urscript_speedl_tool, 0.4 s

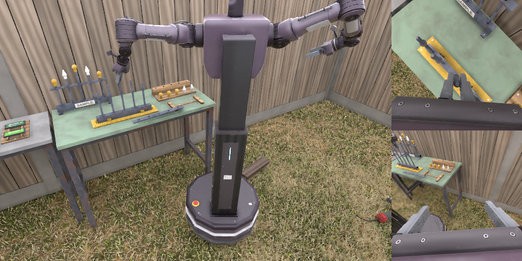R 670 431 1442, -74 50 46, 53 0 85, 110. L -473 579 1409, -38 92 13, 32 0 95, 11. Base. Camera 1615, 0 56 83, 100 0 0

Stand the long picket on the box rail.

speedl(in_tool([-0.001, 0.000, -0.001, 0.00, 0.00, 0.00]), a=5) # right
rq_move(0) # right
speedl(in_tool([-0.009, 0.001, 0.015, 0.00, 0.00, 0.00]), a=5) # left
rq_move(254) # left
set_base([0.000, 0.000, 0.000])
